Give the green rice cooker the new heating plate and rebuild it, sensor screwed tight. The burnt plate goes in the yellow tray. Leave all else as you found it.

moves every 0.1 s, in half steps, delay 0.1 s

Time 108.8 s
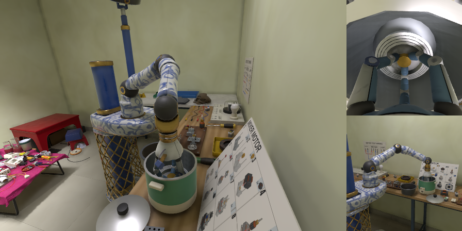C520 R496596358501600500436501577025t500480645i519508645m483511645e494505434

R500508500502526501500i479499491m513482490
R499508502502518501500
R499508502502514501500
R499508502502514501500
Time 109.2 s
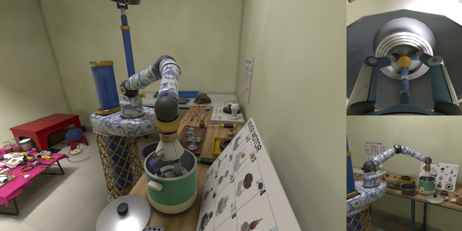C520 R496596358500600500450500587025t500480645i519509645m483512645e495506435

R500508500502514501500i478499491m512481490
R500508500500512500500
hold
hold
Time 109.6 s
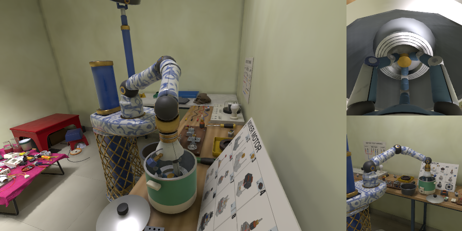C520 R496596358500600499457501591025t500480645i519509645m483511645e495506435

hold
hold
Rt500510496i486495494m512489493
R500506503t500503499i495500498m504495498
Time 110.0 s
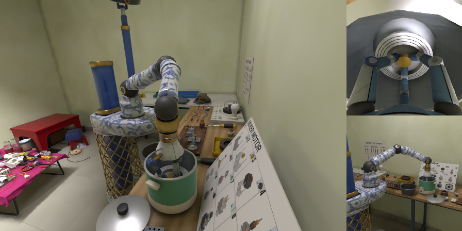C520 R496596358500600499458501591025t500480645i518510645m482511645e495506435

Rt500499500i501500500m500501500
R499504502t500499500i501501500m499501500
R499490502t500498500i501501500m498501500
R500468500t500498500i501502500m498501500
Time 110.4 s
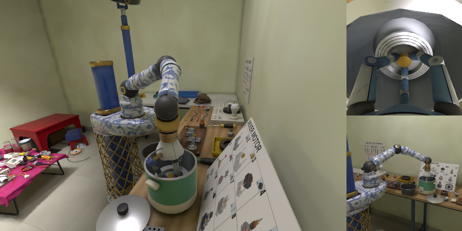C520 R496596358500600499458501591029t500478646i521510645m481512645e495506435

R499438502t500495500i504503500m496502500
R499420504502496501500t500494501i504504501m495502501
R496416517502486501500i504503501
R489422529501472498500i502502501m497501501
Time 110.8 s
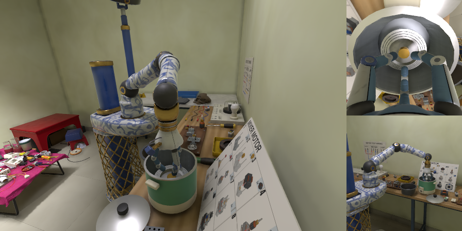C520 R496582359500600500456500590039t500472646i524513646m477514646e493497439

R484442550501454498500t500498500e491444547
R481466565502440501500t500499500
R477486577502430501500i501501500m499500500
R474498582500424500500
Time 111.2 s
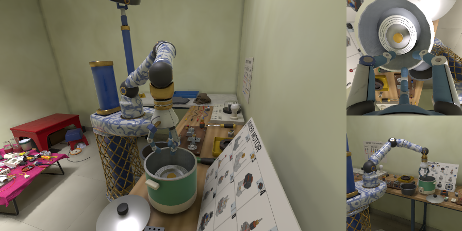C520 R492571370500600500427500568042t500470646i525514646m475515646e490484450

R474506585500420500500
R475512583502420501500
R477526577502420501500
R479542571502420501500
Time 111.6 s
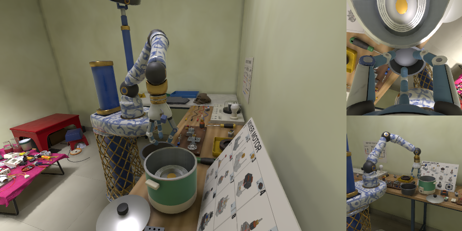C520 R487573386501600500403501522043t500470646i526515646m474515646e484474459

R481556565502422501500
R482566556500428500500
R485564541500442500500
R491558530500458500500
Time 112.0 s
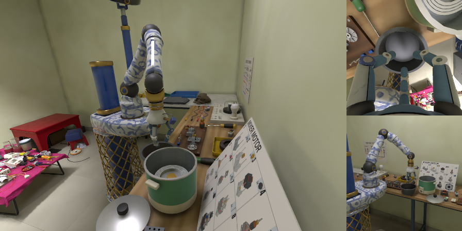C520 R483586401500600500408500460043t500470646i526515646m474515646e477469461

R494544518500476500500
R496530509500488500500
R498516503
hold
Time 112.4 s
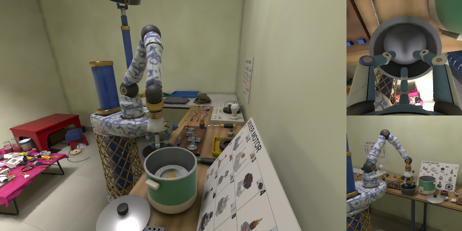C520 R481595405500600500416500445043t500470646i526515646m474515646e478470458

hold
hold
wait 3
R500516500t500494500i505503500m495503500
R498536499t500488500i510506500m490506500
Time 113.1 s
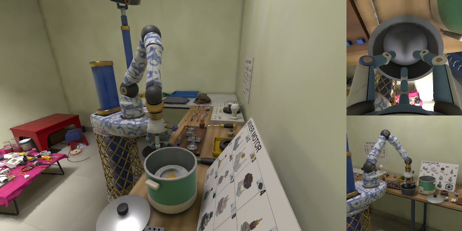C520 R481595405500600500416500446044t500470646i526515646m474515646e479471457

R497548498t500484500i514508500m486508500
R497548498t500483500i515509500m484509500
R497538498t500482500i516509500m484510500
R498526499t500482500i516510500m483510500
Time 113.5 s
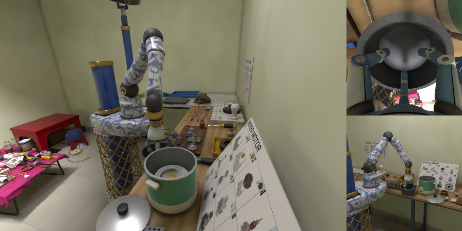C520 R481605404500600500416500446080t500451647i541524647m459524647e481476450

R500512500t500482500i516510500m484509500
Rt500480500i520512499m480512499
Rt500480498i523513497m477514497
Rt500481496i525514495m475515495
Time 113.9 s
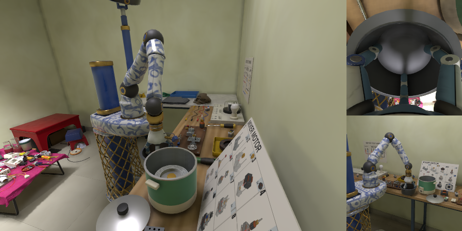C520 R481607404500600500416500446102t500437649i550529650m450528650e481477449

Rt500478494i526514492m474515492
R500502500t500476493i527515491m472516490
R500490500t500474492i529516489m470517488
R500474500i531517487m468519486
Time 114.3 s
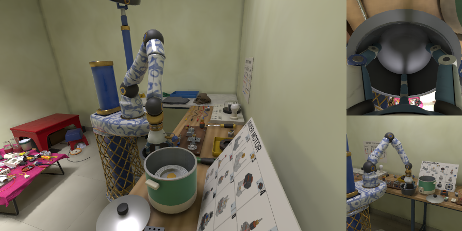C520 R481607404500600500416500446107t500437649i553531651m448530651e481476450

R500446500500502500500t500473491i532518485m466520485
R500422500500504500500t500471490i534519484m464522483
R500406500500510500500t500470489i536521482m463523481
R501396498502518501500t500469489i538522480m461524479
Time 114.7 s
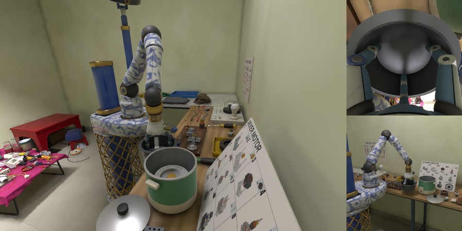C520 R481591404500600500414500449107t500436649i553530651m447529651e476469460

R502392494502526501500t500468488i540523478m460526477
R504394488500530500500t500467487i541524476m458527475e474472548
R509408474499532502500t500466487i542525475e489486529
R514426456500534503500t500465486
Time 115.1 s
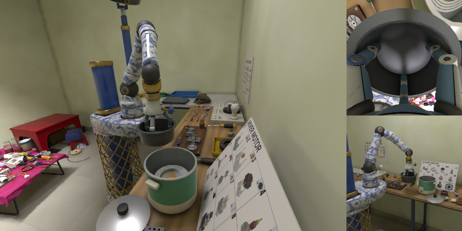C520 R482569401500600499405500468107t500436649i553529650m448529651e471462469

R523450430502534501500t500464486i543526476m457528475
R529470410500534500500t500463485i543527476
R533488401500532500500t500463484i544527475
R533496398500530500500t500462484i544528475m456529475
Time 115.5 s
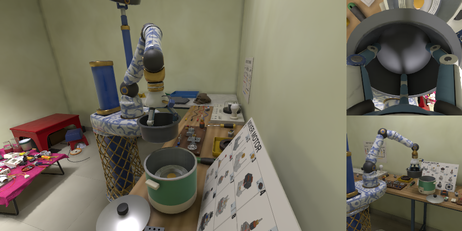C520 R487562384499600500400499493107t500436648i553529650m448529651e480471459

R531502397498530499500t500462484i544528474m455529474
R531506402498528499500t500462484i544529474
R526520418498524499500m455530473
R521536436498518499500i544530473
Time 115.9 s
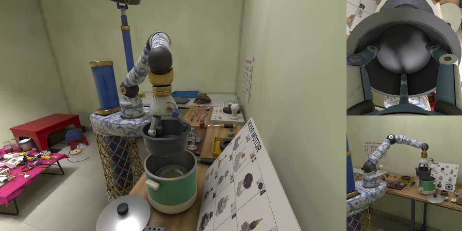C520 R494564364499600501401499514108t500436648i554529650m448529651e486485442

R513560460497512498500
R507576480m455531473
R503574492m454531472
R500564497
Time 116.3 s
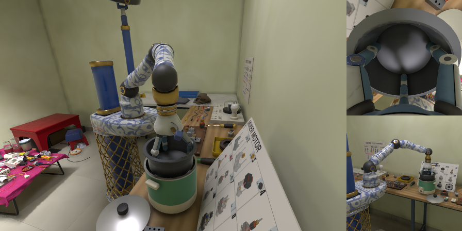C520 R496578358500600500402500519108t500436648i554529651m447529651e488494436

R500546500i544531472m455531472
R499528502
R499512502
hold
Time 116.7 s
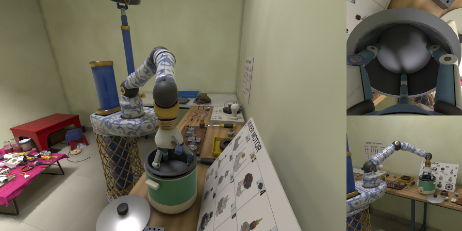C520 R496586358500600500402500519108t500436648i554530651m447529651e489496435

Ri543531472m455532472
hold
Rm456532472
Ri543532473
hold
hold
hold
hold
Ri542532472m457532472
Rm457533472
hold
hold
Ri542533472
hold
hold
hold
Rm457534472
hold
Ri541533472
hold
Ri541533472
hold
Ri541534472m458534472
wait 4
Rm459534472
hold
hold
R500500500t500496496i517513491m482515491
Rt500509498i505504495m494505495
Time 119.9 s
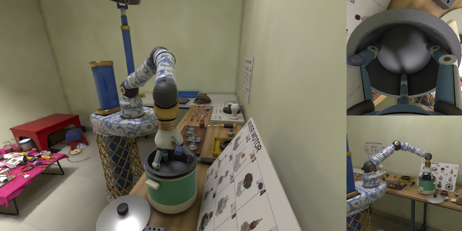C520 R496586358500600500402500519106t500437648i553530651m448529651e489496435

Rt500511498i501501496m498502496
Rt500506499i499498497m500499497
Rt500504500i495495498m503496498
R500498500t500504500i493494499m507495499
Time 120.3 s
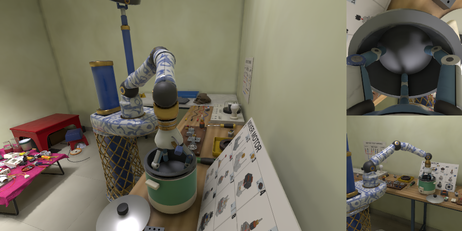C520 R496586358501600500402501519090t500450647i547528647m453527647e489496435

R500488500t500505500i490493500m509494499
R500472500t500510500i490494500m510494500
R498450499t500511500i490494500m510494500
R494434498t500512500i490494500m511494500
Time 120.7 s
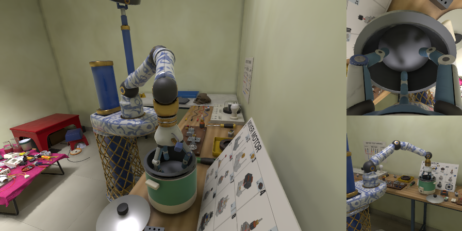C520 R496580358500600500402500519066t500459647i535521647m464521647e488494436

R480434491497502500500t500504499i495497499m505497499e487476511
R463448483494502498500t500510497i486492496m514492496e485478507
R440470474488500496500t500503500i498499500m502499500
R421486466486500495500t500505500i494497499m506497499
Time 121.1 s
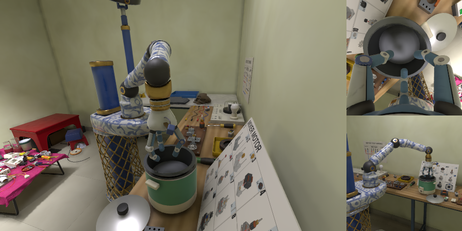C520 R488569354502600494402503519042t500469645i524514645m475514645e484488437

R413496463485502494500t500498502i504502502m497502502
R416502463483502496500
R429506469485500497500m497502501
R441512476488500496500
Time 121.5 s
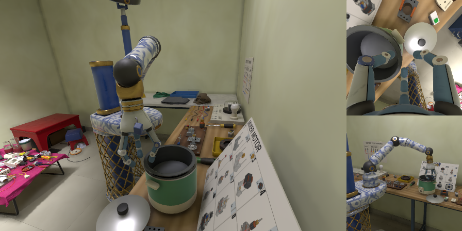C520 R470569346506598484402509519048t500468647i528516647m473516647e477485434

R451530480490500497500
R457548482490502497500
R458562483488502496500
R458570483485500497500
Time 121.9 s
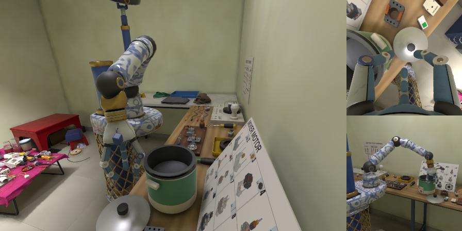C520 R461578342508597476403513519049t500467647i528516647m472516647e472486430

R468570487485500497500
R481564492488500496500
R491562496
R496558499497500498500
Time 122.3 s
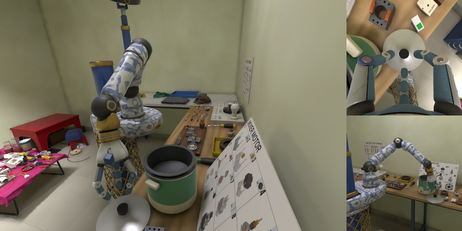C520 R455593339510594468403516518049t500467647i528516647m472516647e469489424

R500544500e500520486
R499528502
R502512501
hold
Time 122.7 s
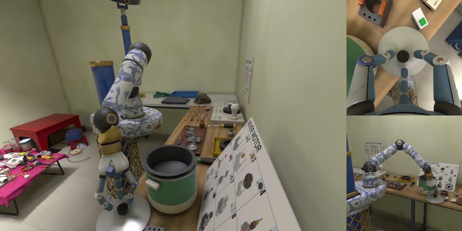C520 R455600339511594468403517518049t500467647i528516647m472516647e468492422

hold
hold
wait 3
R504516498t500506500i496498500m504497500
R505530496
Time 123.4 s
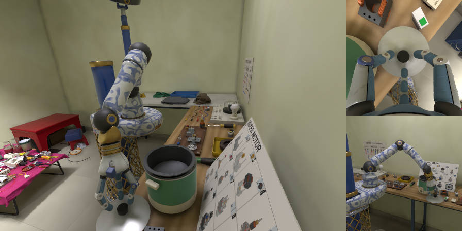C520 R456601339511594468403517518047t500469647i528516647m473516647e469493421

R503532495t500506500i495498500m504497500
R503522495t500506500i496498500m505497500
R503512500t500506500i496497500m505498500
Rt500506500i496497500m505498500
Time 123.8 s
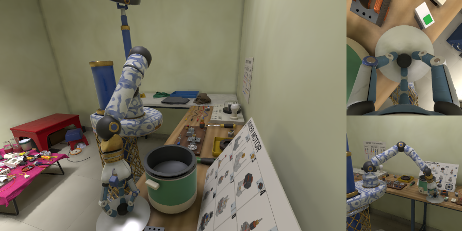C520 R457606338511594468403517518033t500477647i522513647m478512647e469496419

Rt500501500i496497500m504497500
Rt500504499i497498499m503498499
Rt500508496i492495496m508495496
R500498500t500513494i487493493m513493493
R498486499i486492493m513492493
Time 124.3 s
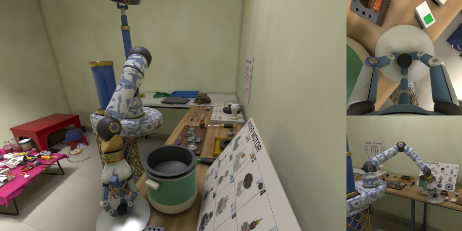C520 R457607339511594468403517518029t500478647i521512647m480512647e469496419

R498470499
R493450500
R486430502
R482410502
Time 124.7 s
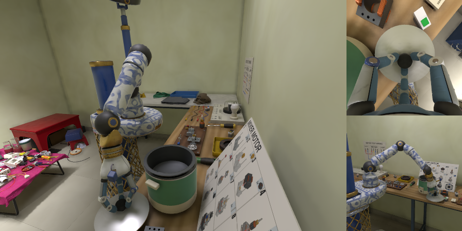C520 R455599338511594467403517518029t500479646i520512646m481512646e468491423

R483400500500498500500
R488396499500496500500
R494396501502492501500
R499406502502492501500
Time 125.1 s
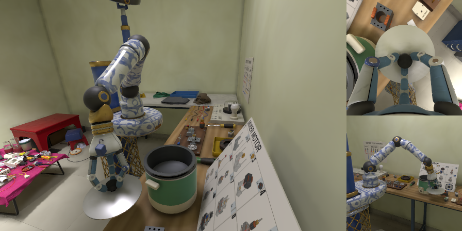C520 R452577339512594467403517516029t500479646i520512646m481512646e466481430

R502418504500494500500
R514440515500494500500
R528458530500492500500
R541478546500494500500e516474546
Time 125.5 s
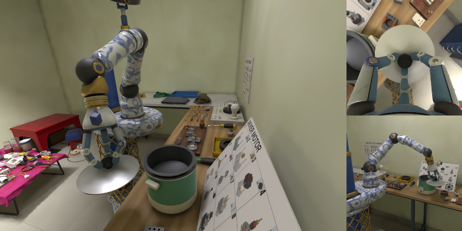C520 R454561341513594468402517510029t500479646i520512646m481512646e465475437

R552492559500494500500
R553500560502494501500
R546500552502494501500
R534500539501494498500
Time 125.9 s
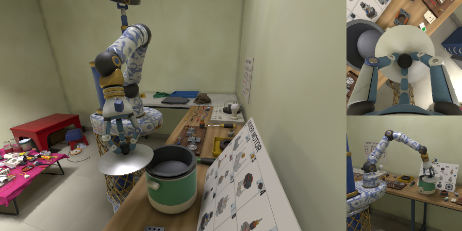C520 R465560353514594469402517506029t500479646i520512646m481512646e468469448

R523500526
R512500514
hold
hold
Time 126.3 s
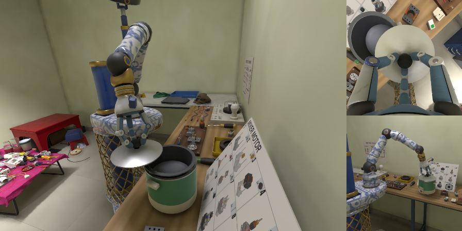C520 R469560358515594469402517504029t500479646i520512646m481512646e468468451

hold
hold
hold
hold
R524500500499500504500
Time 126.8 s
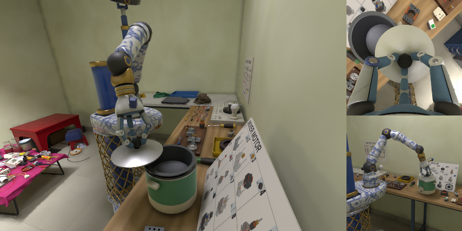C520 R469560358515594469402517504029t500479646i520512646m481512646e468468451

R552504500501500508500
R578508501502502511500
R589510502501502513500
R584512503500502510500
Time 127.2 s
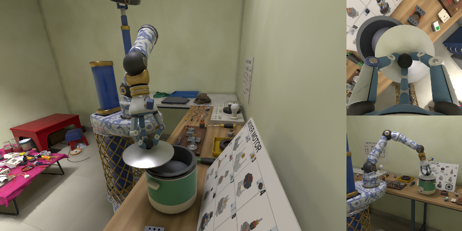C520 R484561358508595470401510505029t500479646i520512646m481512646e478473453

R568516501500500507500
R542516500
R524516500
R519510501500500500500
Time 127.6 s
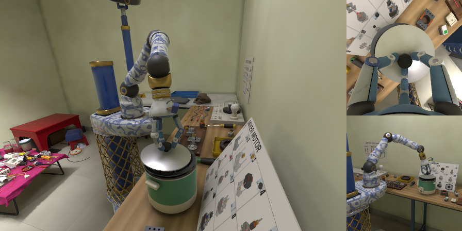C520 R495565358505595470400506505029t500479646i520512646m481512646e485477453

R517506500
R507506500500500493500t500510496m513491493
R497508500500498486500
R491508499500498486500
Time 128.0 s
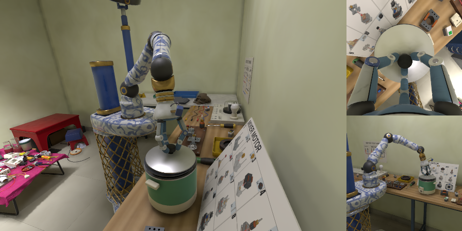C520 R497567358509595470401511505029t500479646i520512646m480512646e484477452

R492508501500498490500
R494504501499498494500
R497502500500500497500
hold
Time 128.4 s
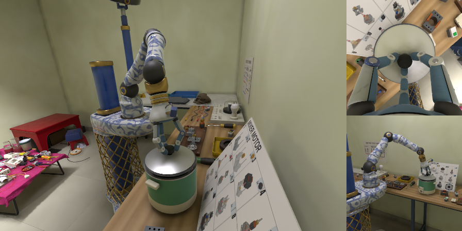C520 R496568358515594470401516504028t500479647i520512646m481511646e481475451

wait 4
Rt500505498i493496497m507496497
R500500500t500499500i499500500m501500500
Ri501500500m499500500
Rt500499500i501501500m499501500
Rt500498500i502501500m498501500
R500498500t500498500i502501500m497502500
R500482500t500491500i507504500m491505500
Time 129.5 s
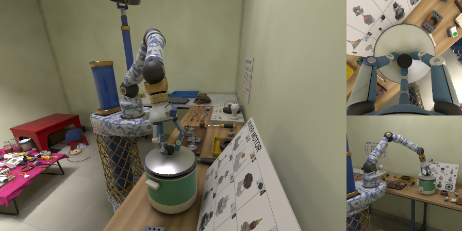C520 R496568358514594470401516504034t500475647i523513646m478513646e481475451

R499462502498500499500t500486500i512507500m486508500
R497440508495500497500t500483500i515509500m485509500
R494428513492500497500t500482499i516509500m484509500
R491426516491500496500t500482499i516509500m484509500
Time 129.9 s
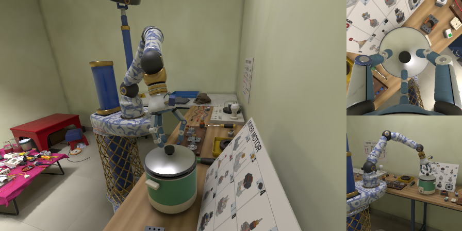C520 R495556360516593467402518503070t500457647i537522647m463522646e477470457

R490430517489500495500t500482500i517510500m484509500
R491440516489500495500t500482500i517510500m484509500e471470541
R492450514491500496500t500483500i516510500m484509500
R496464509495500497500t500484500i516509500m484509500
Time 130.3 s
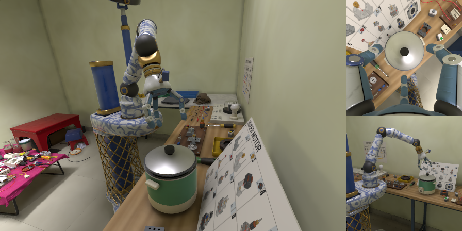C520 R493542363520589459403522502116t500434647i558533647m443533647e470463466

R497478508497500498500t500487501i513508500m486508500
R498490503
Rt500493500
Rt500496499
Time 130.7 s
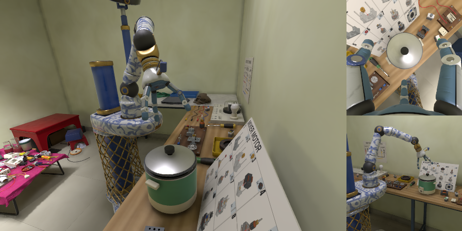C520 R493539364521588458403523501142t500420647i571541647m429541647e468462468

Rt500498499
hold
hold
hold
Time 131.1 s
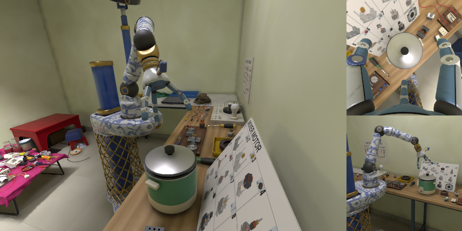C520 R493539364521588458403523501142t500418647i571541647m429541647e468462468

hold
hold
hold
hold
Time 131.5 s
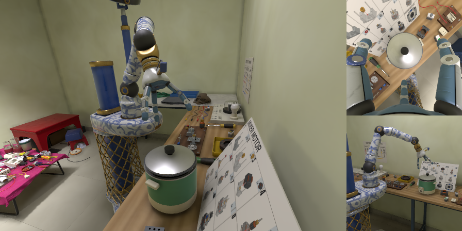C520 R493539364521588458403523501142t500418647i571541647m429541647e468462468

hold
hold
hold
hold
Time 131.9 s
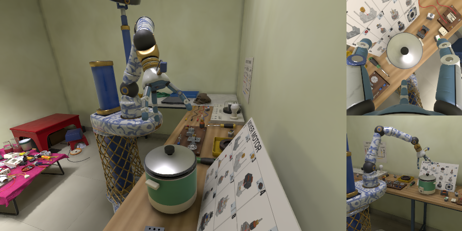C520 R493539364521588458403523501142t500418647i571541647m429541647e468462468

done
